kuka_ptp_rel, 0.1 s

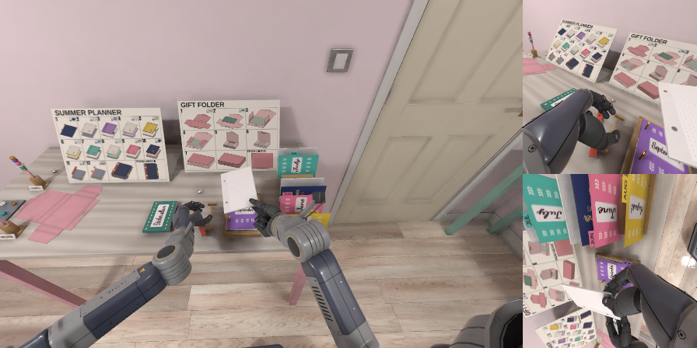R joints -29 2 7 114 5 -64 149, 499 -16 162, 73 68 -4, 21 -28 -94, 0, tips 15 40 124, 21 54 125, 7 52 124, -10 43 56, -22 41 51. L joints 69 42 -116 105 -24 -54 134, 533 148 83, 60 -48 -65, -70 -70 -13, 29, tips 15 -25 124, 24 -69 125, 6 -69 125, -10 -40 66, -21 -39 59. Torso joints 601. Base. Camera 114 -5 665, 71 -6 -70, -8 -100 0

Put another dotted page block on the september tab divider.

R: PTP_REL {A1 -0.38, A2 -1.32, A3 -0.50, A4 -2.10, A5 -0.61, A6 3.51, A7 3.40}
